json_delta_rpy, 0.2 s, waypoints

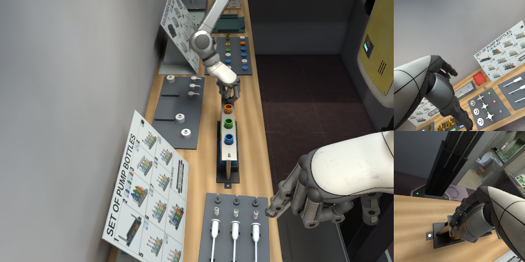R 504 -188 992, 0 -1 -100, -82 57 -1, 16, tips 16 32 134, 26 66 136, 7 64 134, -11 47 60. L 415 538 1388, 0 0 -100, -100 0 0, 74, tips 9 10 133, 16 -112 134, 6 -47 80, -11 -44 72. Base. Camera 550 769 1760, 6 -71 -70, -100 -4 -4

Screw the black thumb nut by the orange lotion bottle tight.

{"right": {"position": {"x": -1.8, "y": -1.8, "z": -0.7}, "rotation": {"roll": 0.6, "pitch": 0.2, "yaw": -26.0}, "grip": 0.01, "thumb": {"thumb_x": 2.0, "thumb_y": 30.0, "thumb_z": -12.0}, "index": {"index_x": -2.8, "index_y": -14.8, "index_z": -5.9}, "middle": {"middle_x": -1.0, "middle_y": -9.6, "middle_z": -4.1}, "ring": {"ring_x": 0.0, "ring_y": 0.1, "ring_z": 0.0}}, "left": {"position": {"x": -0.3, "y": -0.6, "z": 0.3}, "rotation": {"roll": 0.1, "pitch": 0.0, "yaw": 0.0}, "thumb": {"thumb_x": 0.0, "thumb_y": -0.2, "thumb_z": 0.1}, "index": {"index_x": 0.4, "index_y": -0.3, "index_z": 0.6}, "middle": {"middle_x": 0.0, "middle_y": 0.2, "middle_z": 0.5}, "ring": {"ring_x": 0.0, "ring_y": 0.0, "ring_z": 0.2}}, "base": {"forward": 0.0, "left": 0.2, "turn_left": 0.0}}
